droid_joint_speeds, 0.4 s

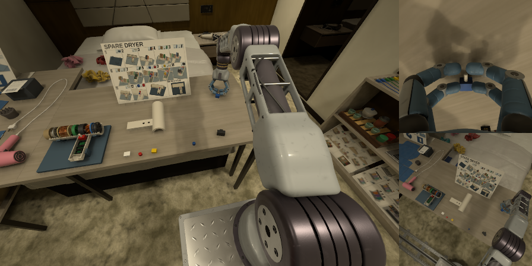R joints 8 69 47 3 74 109, 1007 -87 9, -16 8 -98, -46 -89 0, 6, tips 18 -13 129, 18 9 128, -18 18 131, -18 -17 131. Torso joints 394. Base. Camera 292 175 559, 62 -12 -78, -20 -98 0

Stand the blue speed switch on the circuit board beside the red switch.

[0.00, -0.03, 0.01, 0.00, 0.02, 0.00, 0.99, 0.000, 0.004, -0.002, 0.000, 0.002, -0.001, 0.000, -0.002, -0.002, 0.000, 0.001, -0.002, 0.000, 0.000, 0.000, 0.000]
